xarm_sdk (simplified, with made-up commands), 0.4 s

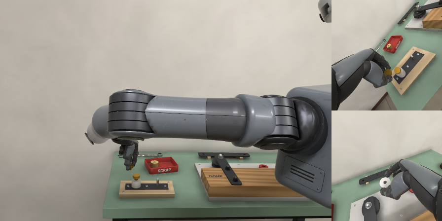R 542 -202 146, 56 38 -73, 44 -89 -13, 14, tips 16 25 123, 25 68 125, 6 45 63, -13 42 57. L 595 302 114, 2 0 -100, -72 69 -1, 16, tips 17 -31 123, 25 -65 125, 6 -63 125, -14 -43 56. Base. Camera -294 729 571, 82 -52 -25, -53 -85 5
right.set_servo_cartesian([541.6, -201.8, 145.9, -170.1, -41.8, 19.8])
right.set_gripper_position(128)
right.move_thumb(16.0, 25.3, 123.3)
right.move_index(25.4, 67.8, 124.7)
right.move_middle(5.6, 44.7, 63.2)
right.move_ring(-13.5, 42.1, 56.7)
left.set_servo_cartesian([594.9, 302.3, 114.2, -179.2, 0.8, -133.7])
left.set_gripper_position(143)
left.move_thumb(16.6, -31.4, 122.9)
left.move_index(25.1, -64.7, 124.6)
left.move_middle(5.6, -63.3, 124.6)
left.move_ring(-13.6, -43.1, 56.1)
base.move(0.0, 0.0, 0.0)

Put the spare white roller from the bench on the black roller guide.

right.set_servo_cartesian([545.1, -98.8, 146.1, -169.7, -41.8, 30.0])
right.set_gripper_position(0)
right.move_thumb(20.2, 40.3, 119.7)
right.move_index(24.4, 53.1, 119.8)
right.move_middle(5.6, 44.8, 63.1)
right.move_ring(-13.5, 43.1, 56.7)
left.set_servo_cartesian([594.8, 302.4, 114.1, -179.1, 0.8, -133.7])
left.set_gripper_position(10)
left.move_thumb(19.8, -60.8, 110.7)
left.move_index(24.1, -46.9, 118.5)
left.move_middle(5.6, -47.4, 117.4)
left.move_ring(-13.4, -42.6, 56.3)
